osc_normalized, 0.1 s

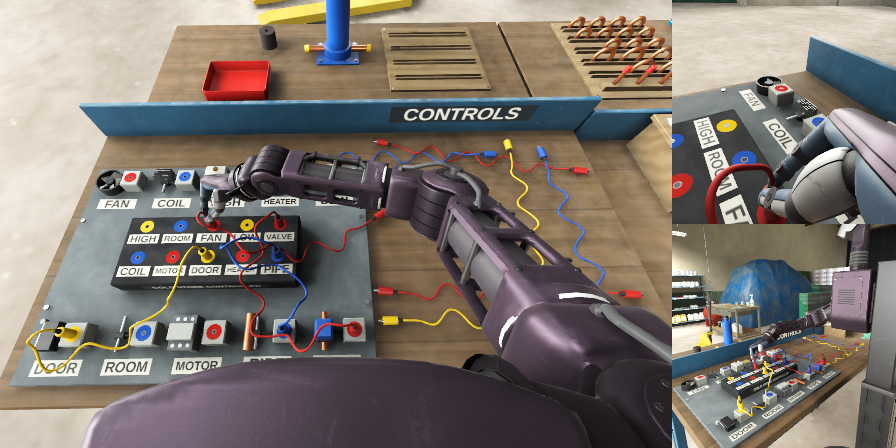R 409 248 91, -39 46 -80, 75 67 2, 0, tips 15 30 105, 14 44 106, 5 38 53, -8 35 48, -18 35 43. Base. Head 0 62. Camera 113 -2 608, 47 0 -88, 0 -100 0

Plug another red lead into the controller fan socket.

[0.000, 0.000, 0.000, 0.000, 0.000, 0.000, 1.00, 0.000, 0.000, 0.000, 0.000, 0.000, 0.000, 0.000, 0.000, 0.000, 0.000, 0.000, 0.000, 0.000, 0.000, 0.000, 0.000, 0.000, 0.000, 0.000, 0.000]
